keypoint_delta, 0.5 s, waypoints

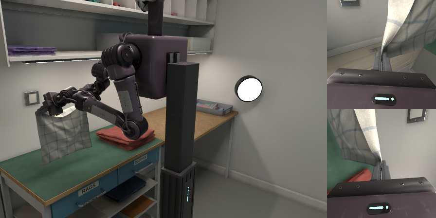R -449 364 1366, -63 61 47, -49 -79 37, 2. L -605 366 1162, -83 49 28, 38 85 -36, 3. Base. Camera 1517, 1 28 96, 100 -3 0

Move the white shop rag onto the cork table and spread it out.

R540517532488479511494485506 L515504500525502550528509545 B500500500
